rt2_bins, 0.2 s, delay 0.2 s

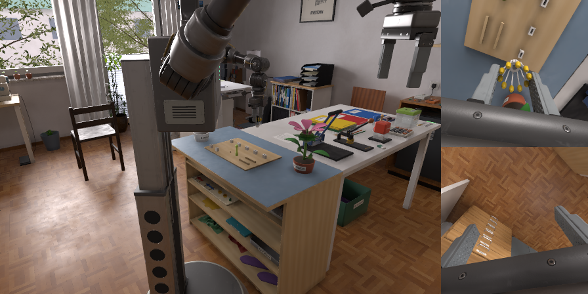R 531 -344 591, 0 0 -100, 0 100 0, 110. L 312 523 245, 1 0 -100, 67 74 0, 44. Base. Camera 196 -957 681, -6 92 -38, 100 5 -2

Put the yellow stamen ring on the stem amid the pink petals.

0 128 128 128 128 128 128 0 156 114 144 128 129 108 163 128 128 128
